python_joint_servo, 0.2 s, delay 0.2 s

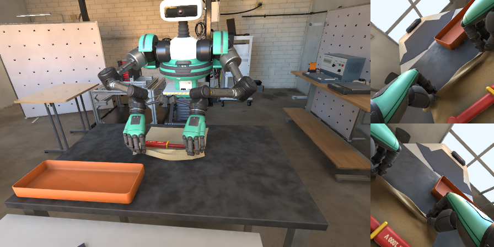R joints 71 33 -73 85 43 -64 49, 618 -96 35, 0 1 -100, 99 12 0, 0, tips 13 40 124, 21 49 125, 5 50 126, -12 47 122, -28 49 109. L joints 56 24 -51 84 31 -72 34, 617 89 34, -2 0 -100, -99 15 2, 0, tips 13 -39 125, 21 -50 125, 5 -51 125, -13 -47 121, -28 -49 109. Torso joints 261. Base. Camera 1232 164 438, -90 -13 -42, -13 99 -4
right.servo_j([1.242, 0.570, -1.281, 1.483, 0.743, -1.116, 0.847])
right.gripper.move(0.000)
right.move_thumb(0.013, 0.040, 0.124)
right.move_index(0.021, 0.049, 0.125)
right.move_middle(0.005, 0.050, 0.126)
right.move_ring(-0.012, 0.047, 0.122)
right.move_little(-0.028, 0.049, 0.109)
left.servo_j([0.983, 0.423, -0.886, 1.464, 0.544, -1.264, 0.601])
left.gripper.move(0.000)
left.move_thumb(0.013, -0.039, 0.125)
left.move_index(0.021, -0.050, 0.125)
left.move_middle(0.005, -0.051, 0.125)
left.move_ring(-0.013, -0.047, 0.121)
left.move_little(-0.028, -0.049, 0.109)
torso.move(0.261)
base.move(0.000, 0.000, 0.000)

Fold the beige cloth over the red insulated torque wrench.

right.servo_j([1.229, 0.679, -1.260, 1.738, 0.729, -1.233, 0.945])
right.move_thumb(0.018, 0.070, 0.110)
right.move_index(0.019, 0.032, 0.118)
right.move_middle(0.005, 0.042, 0.122)
right.move_ring(-0.012, 0.048, 0.122)
left.servo_j([0.924, 0.511, -0.864, 1.709, 0.538, -1.387, 0.686])
left.move_thumb(0.019, -0.071, 0.109)
left.move_index(0.019, -0.032, 0.117)
left.move_middle(0.005, -0.041, 0.121)
left.move_little(-0.027, -0.049, 0.109)
